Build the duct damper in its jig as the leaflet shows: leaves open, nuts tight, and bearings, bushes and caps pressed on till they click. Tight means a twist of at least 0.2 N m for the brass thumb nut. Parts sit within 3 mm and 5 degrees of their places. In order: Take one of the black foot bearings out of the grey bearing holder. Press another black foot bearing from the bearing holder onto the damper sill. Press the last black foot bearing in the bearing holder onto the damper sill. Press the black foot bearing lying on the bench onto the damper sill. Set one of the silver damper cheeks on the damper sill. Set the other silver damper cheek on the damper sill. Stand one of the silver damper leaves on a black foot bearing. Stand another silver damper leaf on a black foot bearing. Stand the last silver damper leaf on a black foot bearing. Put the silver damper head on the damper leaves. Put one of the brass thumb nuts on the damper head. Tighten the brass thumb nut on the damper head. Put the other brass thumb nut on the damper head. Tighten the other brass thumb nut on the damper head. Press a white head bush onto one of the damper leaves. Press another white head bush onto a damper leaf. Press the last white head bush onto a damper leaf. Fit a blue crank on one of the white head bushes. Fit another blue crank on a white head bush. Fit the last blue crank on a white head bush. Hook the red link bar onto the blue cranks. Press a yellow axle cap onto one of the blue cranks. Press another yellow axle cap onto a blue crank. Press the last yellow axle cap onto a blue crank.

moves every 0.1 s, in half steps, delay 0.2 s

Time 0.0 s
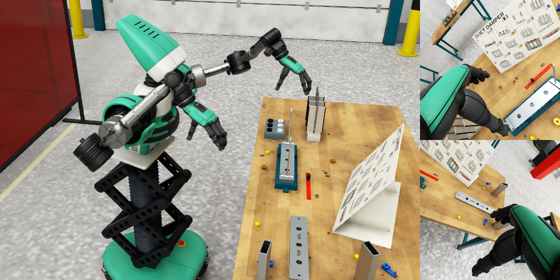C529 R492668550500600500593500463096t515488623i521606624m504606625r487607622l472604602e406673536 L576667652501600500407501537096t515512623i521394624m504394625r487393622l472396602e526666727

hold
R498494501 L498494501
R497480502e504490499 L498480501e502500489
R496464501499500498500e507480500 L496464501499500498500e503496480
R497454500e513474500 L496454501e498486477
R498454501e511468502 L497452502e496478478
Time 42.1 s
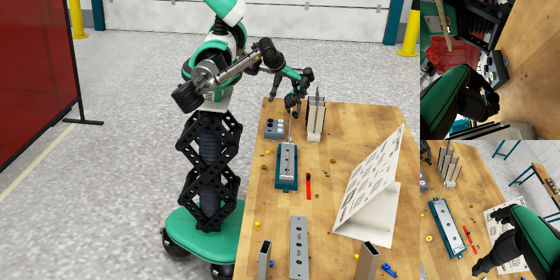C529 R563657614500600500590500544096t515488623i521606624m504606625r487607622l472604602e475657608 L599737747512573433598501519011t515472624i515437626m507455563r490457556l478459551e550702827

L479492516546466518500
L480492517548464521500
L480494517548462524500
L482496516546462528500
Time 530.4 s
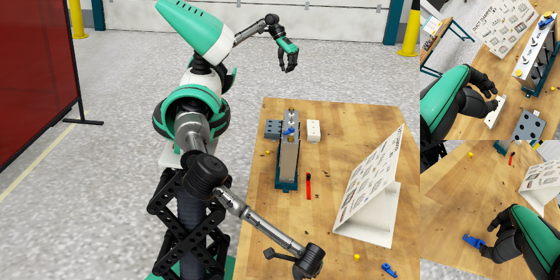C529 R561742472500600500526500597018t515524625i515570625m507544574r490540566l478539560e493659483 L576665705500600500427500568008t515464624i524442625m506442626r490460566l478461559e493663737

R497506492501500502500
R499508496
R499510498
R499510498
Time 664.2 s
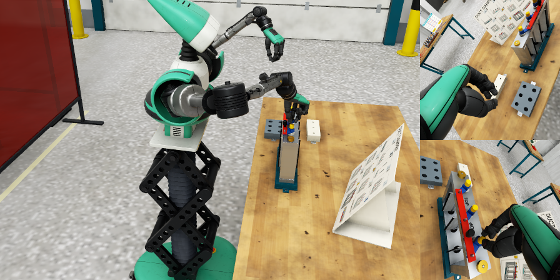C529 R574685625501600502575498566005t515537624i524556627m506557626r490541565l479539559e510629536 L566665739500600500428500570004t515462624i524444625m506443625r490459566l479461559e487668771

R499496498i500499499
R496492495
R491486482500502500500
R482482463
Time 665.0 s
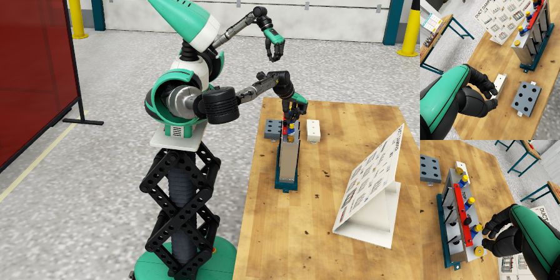C529 R568680609502600502578497562004t516537624i524557626m506557625r490540566l479539559e498632527 L566665739500600500428500570004t515462624i524444625m506443625r490459566l479461559e487668771

R452480393500508503500e397542463
R452480393500508503500e400550473
R451482392498508504500
R451480392497508502500
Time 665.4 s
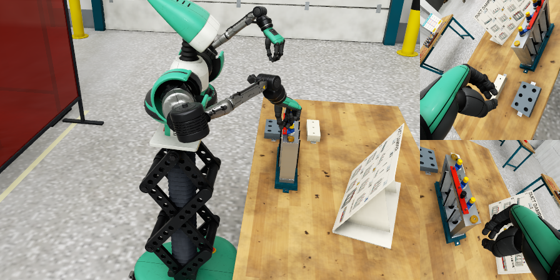C529 R559676589502600502582497558004t516537624i524557626m506557625r490540566l479539559e476641518 L566665739500600500428500570004t515462624i524444625m506443625r490459566l479461559e487668771

R451480392497508502500
R451480392500508503500
R453480390500508503500
R453480390498508504500e450548513
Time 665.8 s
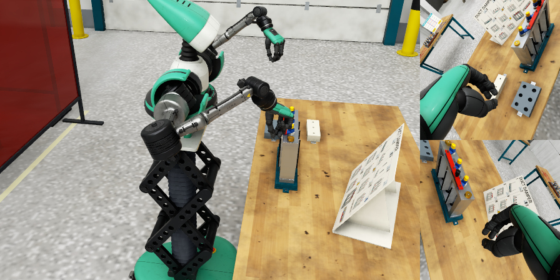C529 R549672566502600501585498553004t516537624i524557626m506557625r490540566l479539559e457654518 L566665739500600500428500570004t515462624i524444625m506443625r490459566l479461559e487668771

R454480392498508504500
R454480392498508501500
R457482400498508501500
R463484415498506501500
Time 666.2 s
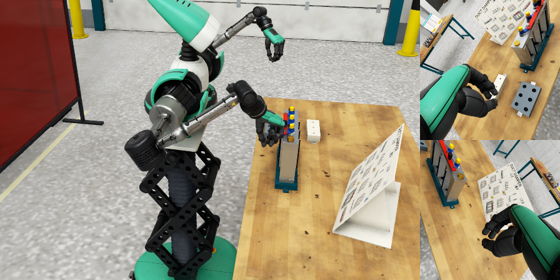C529 R538668543501600501588499547004t516537624i524557626m506557625r490540566l479539559e447663521 L566665739500600500428500570004t515462624i524444625m506443625r490459566l479461559e487668771

R472486436498504504500
R482492456
R492496476498502501500
hold
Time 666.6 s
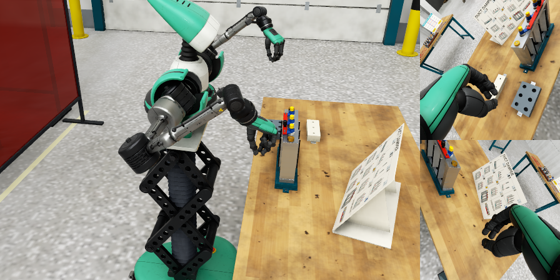C529 R532665528500600501590500544004t516537624i524557626m506557625r490540566l479539559e444665522 L566665739500600500428500570004t515462624i524444625m506443625r490459566l479461559e487668771

hold
hold
hold
hold
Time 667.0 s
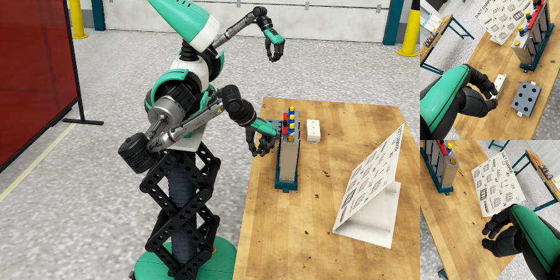C529 R532665527500600500590500544004t516537624i524557626m506557625r490540566l479539559e443665522 L566665739500600500428500570004t515462624i524444625m506443625r490459566l479461559e487668771

hold
hold
hold
hold
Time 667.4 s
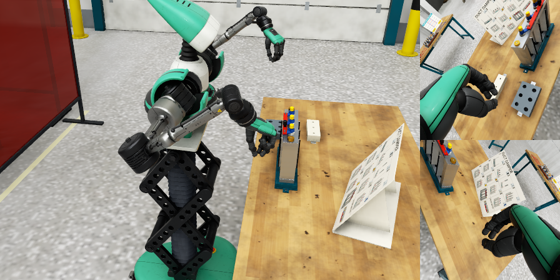C529 R532665527500600500590500544004t516537624i524557626m506557625r490540566l479539559e443665522 L566665739500600500428500570004t515462624i524444625m506443625r490459566l479461559e487668771

hold
hold
hold
hold
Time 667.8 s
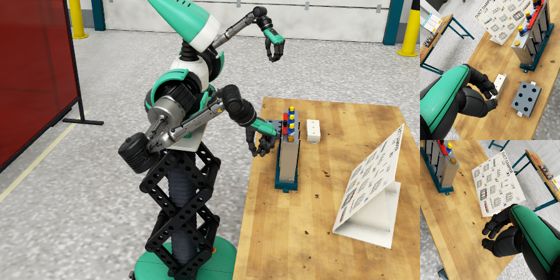C529 R532665527500600500590500544004t516537624i524557626m506557625r490540566l479539559e443665522 L566665739500600500428500570004t515462624i524444625m506443625r490459566l479461559e487668771

done
